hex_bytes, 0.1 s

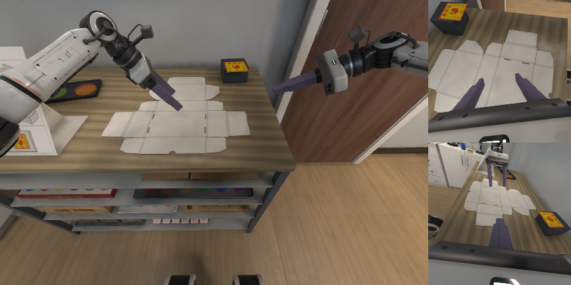R 200 287 475, -84 51 19, 15 -12 98, 0. L -140 337 502, 49 85 20, 38 0 -92, 90. Base. Head 0 49. Camera 1242, 0 75 66, 100 0 0

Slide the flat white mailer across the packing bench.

79888F82174987B907FEF8008008008008008004C0800800800800800
